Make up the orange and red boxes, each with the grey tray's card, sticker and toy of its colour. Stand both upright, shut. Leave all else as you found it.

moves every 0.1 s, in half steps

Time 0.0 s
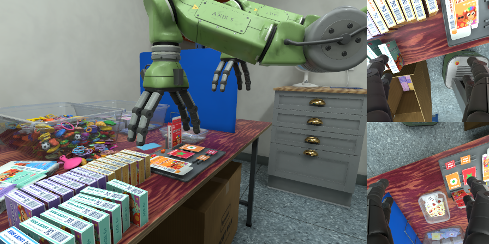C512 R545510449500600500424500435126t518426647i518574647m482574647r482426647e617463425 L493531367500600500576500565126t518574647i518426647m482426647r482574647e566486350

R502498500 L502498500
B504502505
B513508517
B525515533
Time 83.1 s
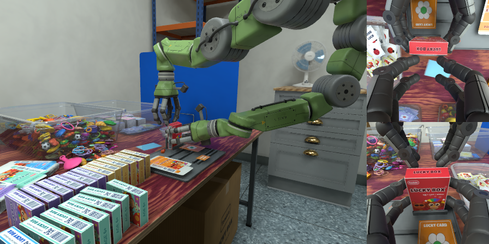C512 R496554450419526552554500584059t518463646i518538646m482538646r482463646e619510421 L487542455501600499446500416027t518522647i518478647m482478647r482522647e528479391

L502494498
L502496498
L502496498
L502496496
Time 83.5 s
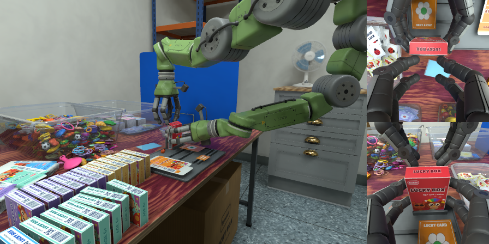C512 R496554450419526552554500584059t518463646i518538646m482538646r482463646e619510421 L487542455501600499446500416027t518522647i518478647m482478647r482522647e528479391

hold
L502496498
L502496498
L502496498
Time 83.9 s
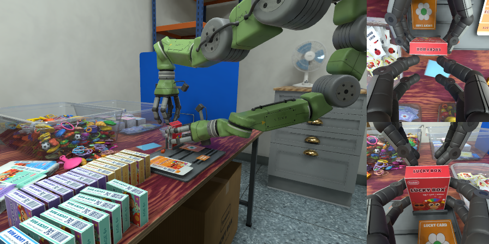C512 R496554450419526552554500584059t518463646i518538646m482538646r482463646e619510421 L487541455501600499446500416027t518522647i518478647m482478647r482522647e528479390

hold
L502496498
hold
hold
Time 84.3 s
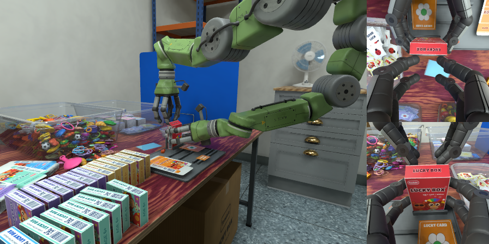C512 R496554450419526552554500584059t518463646i518538646m482538646r482463646e619510421 L487541455501600499446500416027t518522647i518478647m482478647r482522647e528479390

hold
L500492498
L502486498
L506480494
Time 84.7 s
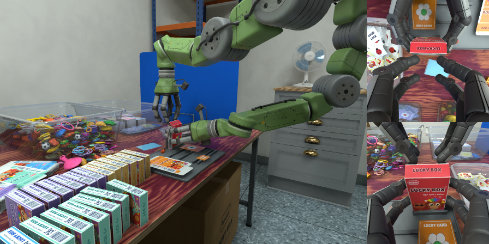C512 R496554450419526552554500584059t518463646i518538646m482538646r482463646e619510421 L487539455501600499446500416027t518522647i518478647m482478647r482522647e528479390

L512478490
L516482488
L518490488
L512494492
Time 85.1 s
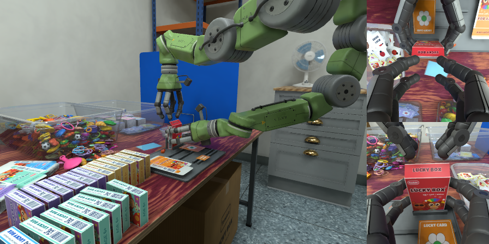C512 R496554450419526552554500584059t518463646i518538646m482538646r482463646e619510421 L490536453501600500446500416027t518522647i518478647m482478647r482522647e530480388

hold
hold
hold
L492502504
